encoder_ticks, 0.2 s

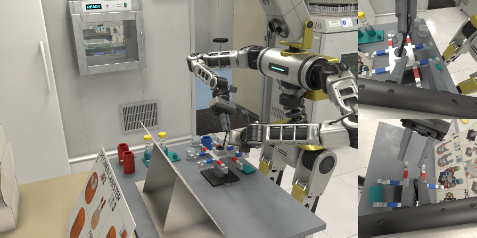R joints 82 48 -99 134 -123 37 -13, 340 1 214, 23 71 -67, 88 15 46, 5. L joints 68 59 -90 113 -50 48 -90, 335 73 182, -21 -82 -53, -91 36 -19, 41. Torso joints 473. Base. Camera 959 1025 722, -35 -86 -36, -92 39 -3
2977,2597,924,3575,650,2474,1899,5,2826,2717,1019,3338,1477,2591,1021,41,473,0,0,2048

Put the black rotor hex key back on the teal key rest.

3004,2602,886,3557,718,2415,1742,0,2826,2717,1018,3338,1477,2591,1022,41,473,0,0,2048
